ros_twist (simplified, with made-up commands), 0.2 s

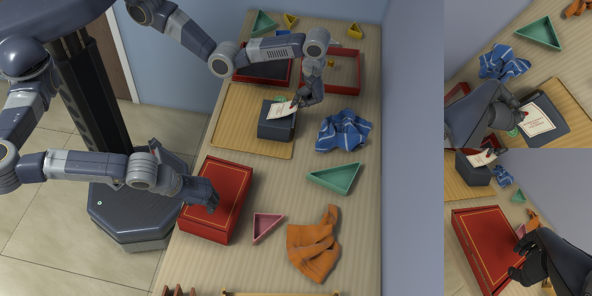R 574 -140 938, 0 0 -100, 67 74 0, 30, tips 15 24 124, 21 69 126, 4 69 126, -13 70 122, -27 72 110. L 596 320 939, -51 -25 -82, -74 -36 57, 0, tips 15 -40 124, 17 -51 125, 6 -44 69, -10 -40 61, -21 -40 55. Base. Camera 954 -479 1863, -38 45 -81, 78 62 -3

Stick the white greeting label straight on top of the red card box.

right_twist: {linear: {x: 0.000, y: 0.000, z: 0.000}, angular: {x: 0.00, y: 0.00, z: 0.00}}
right_gripper: {position: 0.030}
right_thumb: {thumb_x: 0.000, thumb_y: 0.000, thumb_z: 0.000}
right_index: {index_x: 0.000, index_y: 0.000, index_z: 0.000}
right_middle: {middle_x: 0.000, middle_y: 0.000, middle_z: 0.000}
right_ring: {ring_x: 0.000, ring_y: 0.000, ring_z: 0.000}
right_little: {little_x: 0.000, little_y: 0.000, little_z: 0.000}
left_twist: {linear: {x: -0.020, y: -0.060, z: 0.099}, angular: {x: -0.08, y: 0.05, z: 0.25}}
left_gripper: {position: 0.000}
left_thumb: {thumb_x: 0.000, thumb_y: 0.000, thumb_z: 0.000}
left_index: {index_x: 0.000, index_y: 0.000, index_z: 0.000}
left_middle: {middle_x: 0.000, middle_y: 0.000, middle_z: -0.009}
left_ring: {ring_x: 0.000, ring_y: 0.000, ring_z: -0.008}
left_little: {little_x: -0.001, little_y: 0.001, little_z: -0.005}
cmd_vel: {linear: {x: 0.000, y: 0.000}, angular: {z: 0.00}}
